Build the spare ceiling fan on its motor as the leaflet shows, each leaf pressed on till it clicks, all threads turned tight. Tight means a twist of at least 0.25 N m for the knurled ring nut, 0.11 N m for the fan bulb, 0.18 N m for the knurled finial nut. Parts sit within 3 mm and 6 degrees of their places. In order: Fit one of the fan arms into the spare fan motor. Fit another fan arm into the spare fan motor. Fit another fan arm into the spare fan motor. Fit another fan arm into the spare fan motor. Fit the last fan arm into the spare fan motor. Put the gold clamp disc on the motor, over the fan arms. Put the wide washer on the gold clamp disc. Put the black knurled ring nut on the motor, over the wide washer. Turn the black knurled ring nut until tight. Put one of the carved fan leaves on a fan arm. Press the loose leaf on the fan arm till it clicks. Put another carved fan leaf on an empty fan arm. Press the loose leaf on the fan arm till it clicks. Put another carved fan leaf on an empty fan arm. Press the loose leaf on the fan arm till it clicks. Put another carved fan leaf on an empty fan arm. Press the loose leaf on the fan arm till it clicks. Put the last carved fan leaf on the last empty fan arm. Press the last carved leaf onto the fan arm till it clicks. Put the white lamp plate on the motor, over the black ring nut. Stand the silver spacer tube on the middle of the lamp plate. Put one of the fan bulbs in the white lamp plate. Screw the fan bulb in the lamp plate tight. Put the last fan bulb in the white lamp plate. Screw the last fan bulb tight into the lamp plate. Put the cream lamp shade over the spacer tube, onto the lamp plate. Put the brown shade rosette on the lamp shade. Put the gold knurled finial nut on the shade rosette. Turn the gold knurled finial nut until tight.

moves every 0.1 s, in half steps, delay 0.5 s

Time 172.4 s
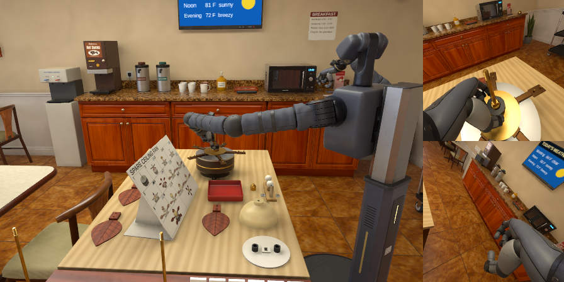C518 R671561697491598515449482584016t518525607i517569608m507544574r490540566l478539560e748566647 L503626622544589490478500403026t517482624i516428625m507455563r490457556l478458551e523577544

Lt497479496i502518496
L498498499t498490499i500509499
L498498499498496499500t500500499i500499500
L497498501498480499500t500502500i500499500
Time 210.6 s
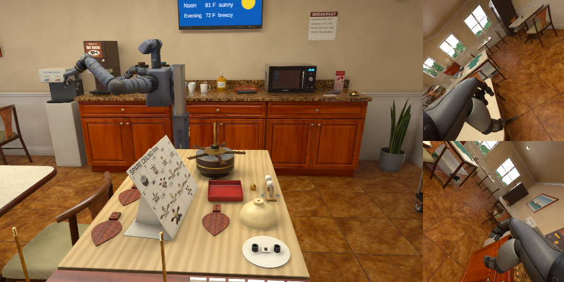C518 R296589903472594521404472497042t515518624i524575625m506575625r490540566l479539560e392565947 L275560725483599501598517493037t515489624i515418625m507457574r490460566l478461560e362554675

B519500500
B515500500
B510500500
hold
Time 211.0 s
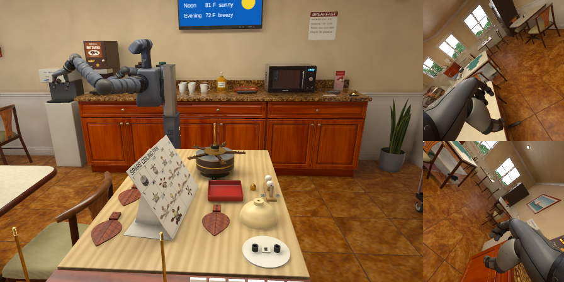C518 R279589904472594521404472497042t515518624i524575625m506575625r490540566l479539560e375565948 L258560726483598501598517493037t515489624i515418625m507457574r490460566l478461560e345554677

B502500501
B503500506
B507500514
B510500521
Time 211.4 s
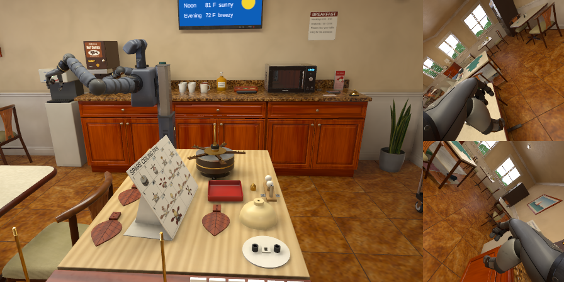C518 R270589905472594521404472497042t515518624i524575625m506575625r490540566l479539560e366565949 L249560726483598501598517494037t515489624i515418625m507457574r490460566l478461560e336554677

R495502497 B513500528
B516500535
B519500541
L501500498 B522501546
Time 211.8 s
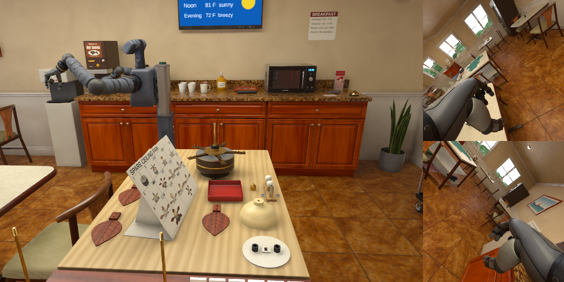C518 R268588904472594520404472496042t515518624i524575625m506575625r490540566l479539560e363565949 L249560725482598501598518494037t515489624i515418625m507457574r490460566l478461560e336554677

R496500498 B524501552
L499502497 B527501557
B529501562
L501500498 B531502568
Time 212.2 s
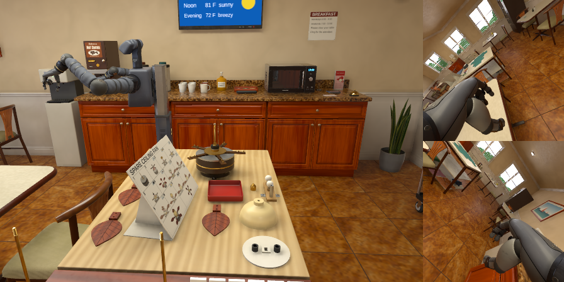C518 R255589894471594518405472488042t515518624i524575625m506575625r490540566l479539560e346566947 L250560715483598500598517502037t515489624i515418625m507457574r490460566l478461560e341554674

B533502572
B535502575
B536503578
R499500497 L501500498 B538503581
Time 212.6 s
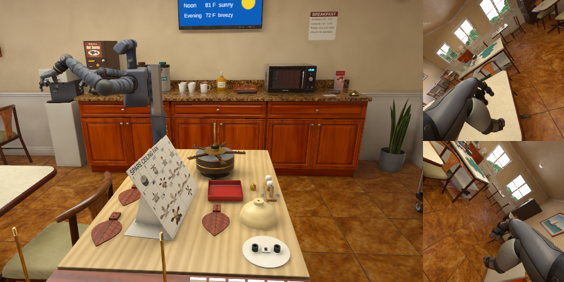C518 R233589874468594513407472474042t515518624i524575625m506575625r490540566l479539560e316566940 L255560696483598497597517517037t515489624i515418625m507457574r490460566l478461560e351554669

B539503582
B540503583
B540504586
B540504586
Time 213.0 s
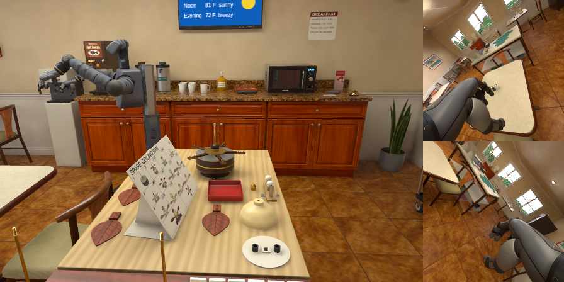C518 R209588841466594507415472456042t515518624i524575625m506575625r490540566l479539560e276566922 L268560671484598494591517536037t515489624i515418625m507457574r490460566l478461560e367554664

B541504585
B541504583
B540504582
B539504580
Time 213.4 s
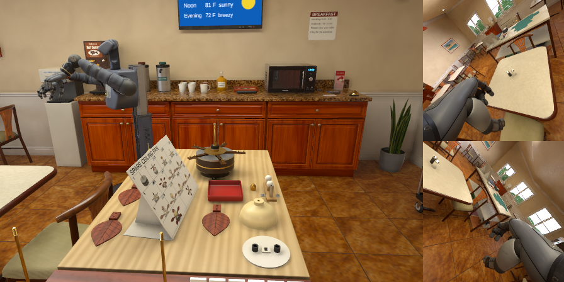C518 R190589796466594498428472436042t515518624i524575625m506575625r490540566l479539560e235566891 L288560646486598490580517558037t515489624i515418625m507457574r490460566l478461560e387554664

R504498502 B538503578
B537503576
B536503575
B534503572
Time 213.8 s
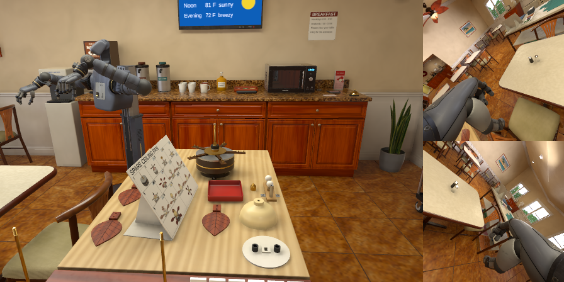C518 R182589745467594489447472420042t515518624i524575625m506575625r490540566l479539560e201566849 L317560626489598487562517577037t515489624i515418625m507457574r490460566l478461560e407554669

B532503567
B531503562
B529502557
R499500502 B526502552
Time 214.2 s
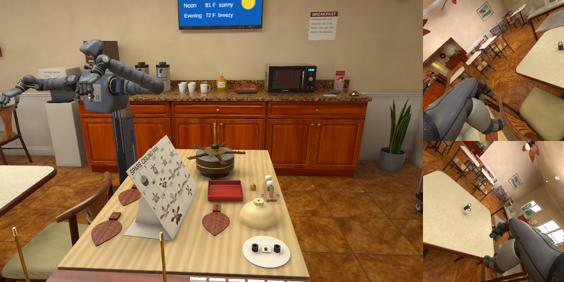C518 R187589697471594482468472409042t515518624i524575625m506575625r490540566l479539560e180566803 L346560614492598484542517589037t515489624i515418625m507457574r490460566l478461560e423554677

L497500501 B523502548
B520502543
B517502537
L499498502 B515502531
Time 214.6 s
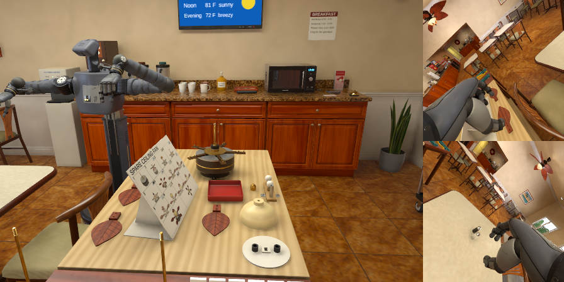C518 R201588658475594476488472405042t515518624i524575625m506575625r490540566l479539560e172566759 L374560610496598483522517596037t515489624i515418625m507457574r490460566l478461560e436554688

B512501525
R497500501 L498498499 B509501518
B506501513
R497498505 B503501508
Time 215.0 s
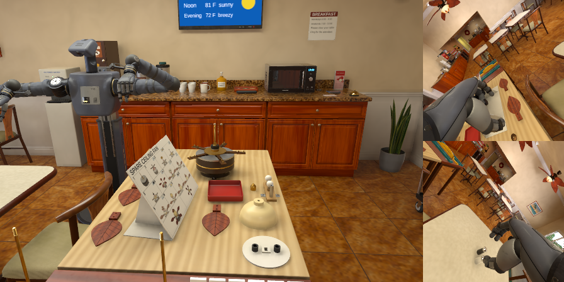C518 R215589632479594473502473404042t515518624i524575625m506575625r490540566l479539560e171566728 L393560610498598483507517598037t515489624i515418625m507457574r490460566l478461560e443554697

R498498504 L499500502 B507501503
B519501502
L500502496 B532501499
B538501493
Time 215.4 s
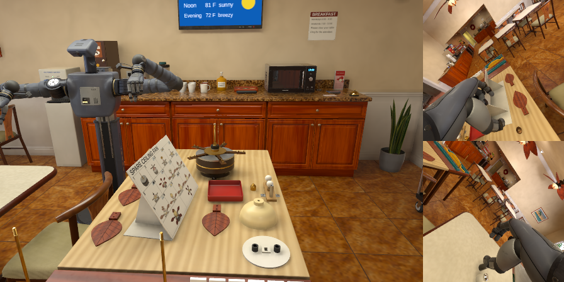C518 R224589619481594471510473404042t515518624i524575625m506575625r490540566l479539560e173566712 L403560611500598483500517598037t515489624i515418625m507457574r490460566l478461560e446554702

B533500491
B519500490
hold
hold
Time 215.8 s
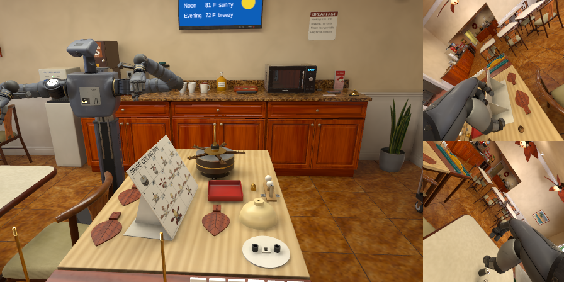C518 R227588615482594470512472405042t515518624i524575625m506575625r490540566l479539560e174565704 L406559611500598482497518598037t515489624i515418625m507457574r490460566l478461560e447554701

hold
hold
hold
hold
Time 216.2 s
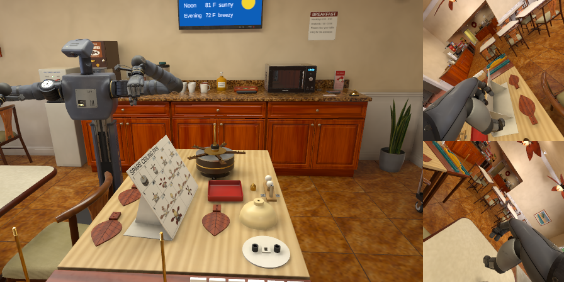C518 R227590598482594472512473404042t515518624i524575625m506575625r490540566l479539560e174566692 L406562593500599484498516599037t515489624i515418625m507457574r490460566l478461560e447554686

hold
hold
hold
hold
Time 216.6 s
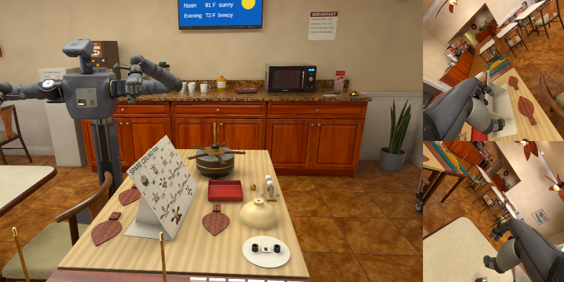C518 R225588602482594470511472405042t515518624i524575625m506575625r490540566l479539560e174565694 L405560596500598482499518598037t515489624i515418625m507457574r490460566l478461560e447554685

B500500503
B500500509
B500500518
B500500527
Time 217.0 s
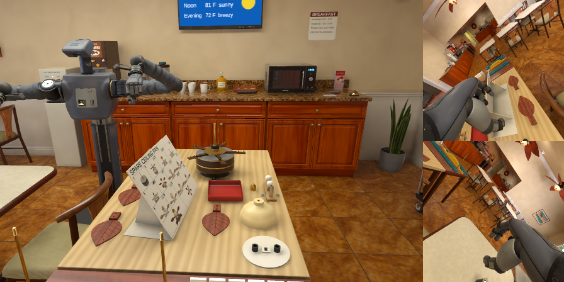C518 R226588602482594471511472405042t515518624i524575625m506575625r490540566l479539560e174565693 L405560596500598482499518598037t515489624i515418625m507457574r490460566l478461560e447554686

R503500499 L504500500 B500500536
B500500544
R503500499 B500500551
L501500503 B500500557
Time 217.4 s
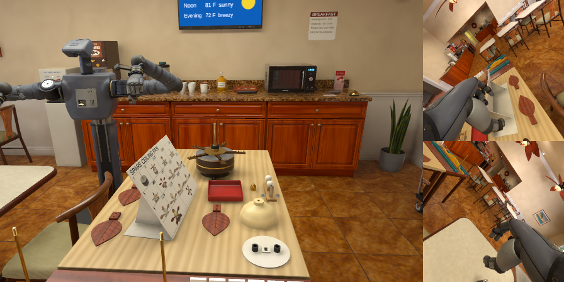C518 R227589600482594470512472405042t515518624i524575625m506575625r490540566l479539560e174565692 L406560596500598483497517598037t515489624i515418625m507457574r490460566l478461560e448554687

B500500563
B499500568
B499500573
R502498501 L501500503 B500500577
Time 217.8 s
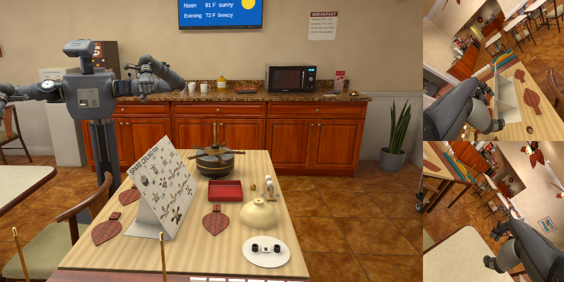C518 R240589592485594469522472406042t515518624i524575625m506575625r490540566l479539560e178566678 L419560607502598483487517598037t515489624i515418625m507457574r490460566l478461560e451554701

B500500580
B499500581
B499500582
B500500583
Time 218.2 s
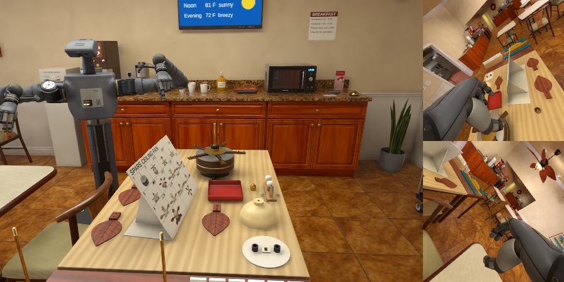C518 R266589581491594467539472412042t515518624i524575625m506575625r490540566l479539560e189566653 L439560629505598483469517594037t515489624i515418625m507457574r490460566l478461560e452554728

B500500582
B499500580
B499500577
B499500574
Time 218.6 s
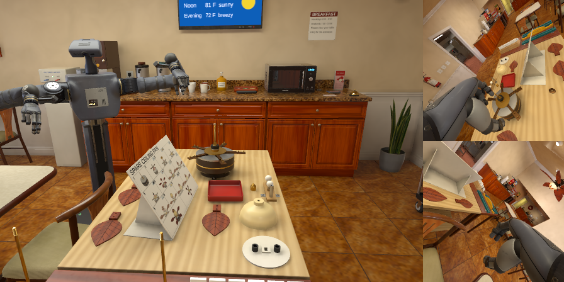C518 R302588574499594466559472424042t515518624i524575625m506575625r490540566l479539560e210566626 L459560662509598485448517584037t515489624i515418625m507457574r490460566l478461560e447554761

B500500569
B500500564
B500500558
L499500497 B499500551
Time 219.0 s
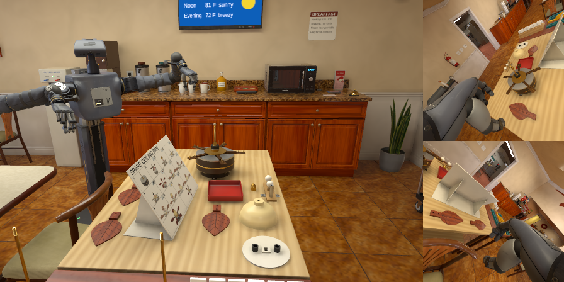C518 R339588577508594466575472440042t515518624i524575625m506575625r490540566l479539560e237566604 L469560700512598488429517568037t515489624i515418625m507457574r490460566l478461560e434554794

R497500501 B499500543
B500501536
R496500498 B500501528
L502500496 B500501519
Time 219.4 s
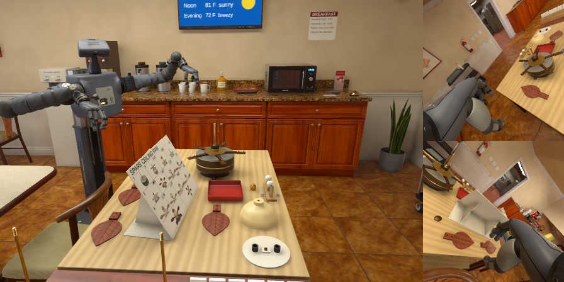C518 R369588586515594469586472458042t515518624i524575625m506575625r490540566l479539560e264566591 L471560734515598490416517552037t515489624i515418625m507457574r490460566l478461560e417554818

B500501510
L499498497
R499500497
hold
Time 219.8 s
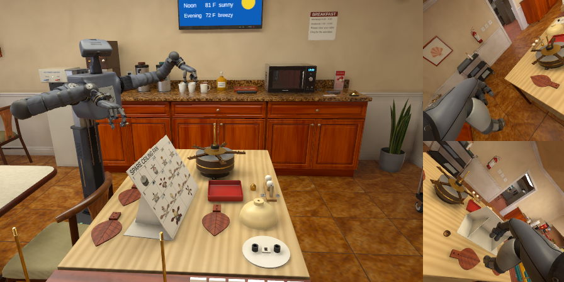C518 R387588595519594471591472470042t515518624i524575625m506575625r490540566l479539560e282566586 L468560756516598493410518540037t515489624i515418625m507457574r490460566l478461560e403554831

hold
hold
R516500474498500499500 B500500500
R534500448494500499500
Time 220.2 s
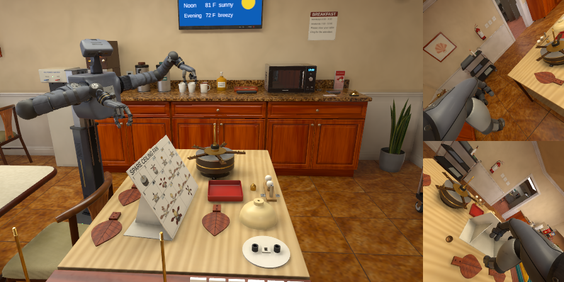C518 R392588598520594472592472473042t515518624i524575625m506575625r490540566l479539560e287566585 L467560761516598493409517537037t515489624i515418625m507457574r490460566l478461560e399554835

R551502425492500498500
R561502410492498498500
R565500403490498497500
R566500402488500496500
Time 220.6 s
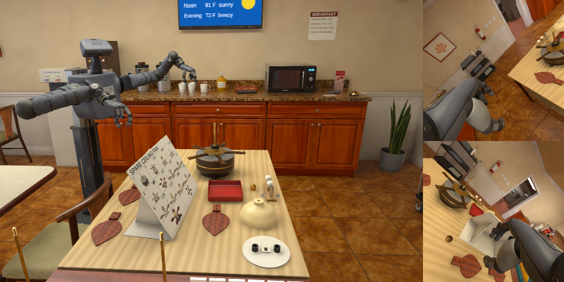C518 R392588597520594472592472473042t515518624i524575625m506575625r490540566l479539560e287566585 L467560761516598493409517537037t515489624i515418625m507457574r490460566l478461560e399554834

R564500401488500496500
R564500401488500496500
R566500402488500496500
R566500402488500496500
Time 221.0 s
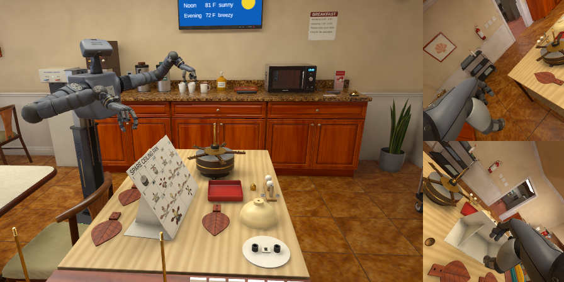C518 R404589580521592467592470476042t515518624i524575625m506575625r490540566l479539560e293570584 L467560761516598493409517537037t515489624i515418625m507457574r490460566l478461560e399554835

R565498403488500496500e575504508
R563498407488500496500e578498512
R552498424490500497500e568494513
R536500445492500498500
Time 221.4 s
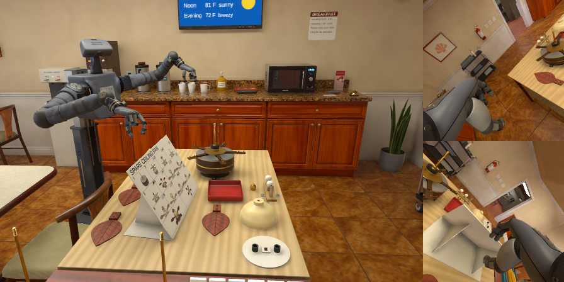C518 R418589558523589460592467478042t515518624i524575625m506575625r490540566l479539560e306576584 L467560761516598493409517537037t515489624i515418625m507457574r490460566l478461560e399554835

R518498471
R505498491
hold
hold
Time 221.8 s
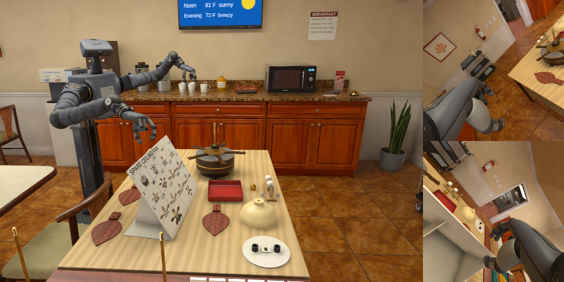C518 R432589538524586454591464481042t515518624i524575625m506575625r490540566l479539560e323578586 L467560761516598493409517537037t515489624i515418625m507457574r490460566l478461560e399554835

hold
hold
R503510495
R505524491
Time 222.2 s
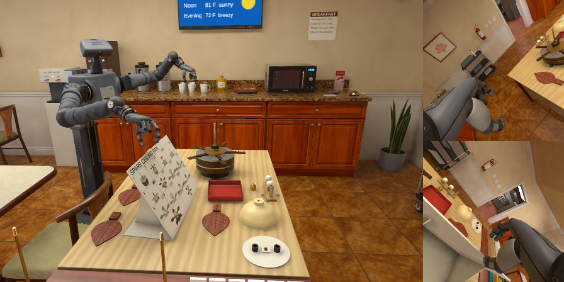C518 R435589532525584452591463482042t515518624i524575625m506575625r490540566l479539560e330577588 L467560761516598493409517537037t515489624i515418625m507457574r490460566l478461560e399554835

R506538492501502498500
R506544494
R502540496
R498528499
R497514501
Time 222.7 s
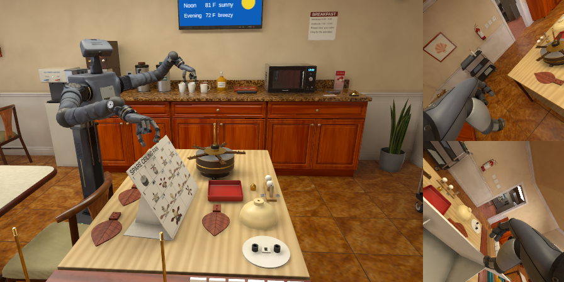C518 R436589532525584452591463482042t515518624i524575625m506575625r490540566l479539560e330577588 L467560761516598493409517537037t515489624i515418625m507457574r490460566l478461560e399554835

hold
hold
R500500500
Rt500504500i500496500m500496500
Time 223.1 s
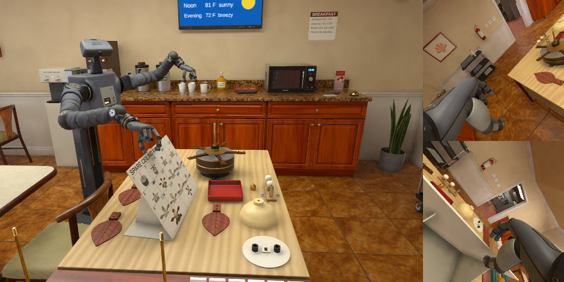C518 R437598530525584452591462481042t515518624i524575625m506575625r490540566l479539560e331580589 L467560761516598493409517537037t515489624i515418625m507457574r490460566l478461560e399554835

Rt500505500i500495500m500495500
Rt500505500i500495500m500495500
Rt500504500i500495500m500495500
Rt500504500i500495500m500495500
Rt500504500i500495500m500495500
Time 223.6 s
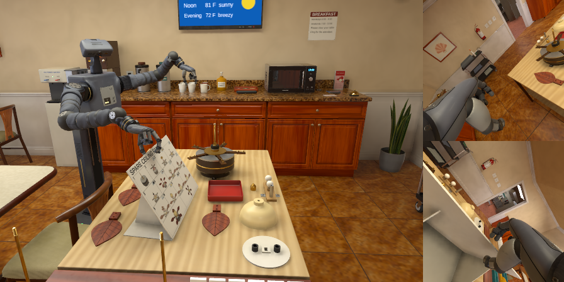C518 R436600530525584452591462481042t515518624i524575625m506575625r490540566l479539560e330581589 L467560761516598493409517537037t515489624i515418625m507457574r490460566l478461560e399554835

Rt500504500i500495500m500495500
Rt499504500i500495500m500495500
Rt499504500i500495500m500495500
Rt500504500i500495500m500495500
